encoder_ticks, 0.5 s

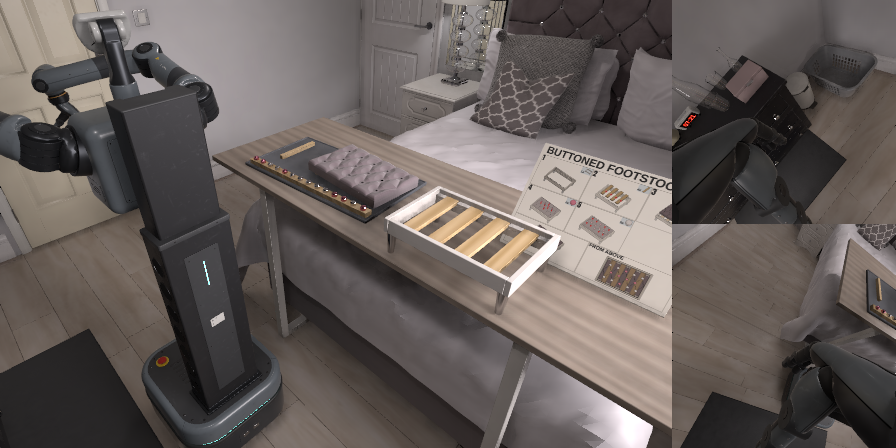R joints 106 28 -92 73 111 -89 167, 623 39 154, 11 46 -88, -23 -85 -47, 96, tips 17 -13 122, 29 104 124, 6 107 125, -18 107 121. L joints 104 55 -110 65 107 -79 100, 702 320 165, -10 -38 -92, -23 -89 39, 96, tips 17 13 122, 29 -102 125, 6 -107 125, -18 -107 121. Torso joints 622. Base. Camera -1108 400 767, 59 -58 -56, -71 -71 -2
3249,2365,1006,2877,3307,1036,3953,96,17,-13,122,29,104,124,6,107,125,-18,107,121,3231,2679,791,2793,3260,1146,3187,96,17,13,122,29,-102,125,6,-107,125,-18,-107,121,622,0,0,2048

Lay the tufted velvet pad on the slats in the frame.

3251,2372,1007,2888,3308,1038,3958,96,17,-13,122,29,106,123,6,107,125,-18,106,121,3236,2686,789,2806,3258,1147,3193,96,17,13,122,29,-106,123,6,-106,125,-18,-107,121,622,-85,0,2047
